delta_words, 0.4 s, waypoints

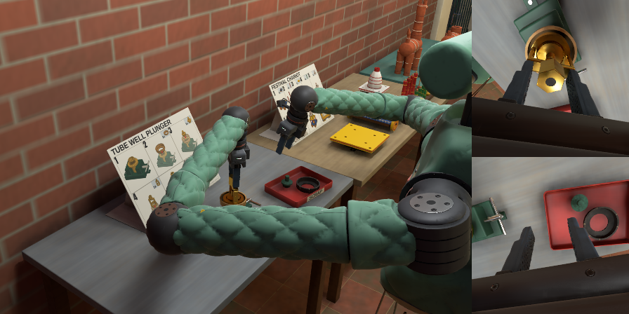R 187 805 1556, -22 96 19, 65 0 76, 45. L 14 839 1393, 0 100 0, -22 0 98, 45. Camera 1008, 1 48 88, 100 -2 0

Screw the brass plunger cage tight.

R right 0 L down 1 away 1 tipaway 0 close 44
